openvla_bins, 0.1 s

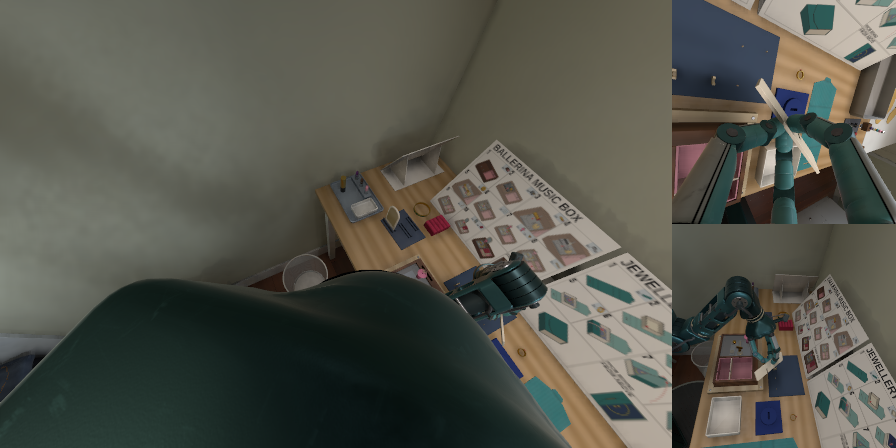R 420 223 578, 47 69 55, 8 58 -81, 0, tips 0 -7 151, 10 6 153, -6 3 152. Base. Camera 1556, 0 -48 -88

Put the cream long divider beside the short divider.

115 133 128 143 133 151 2 128 128 128 128 128 128 128 128 128 128 128 128
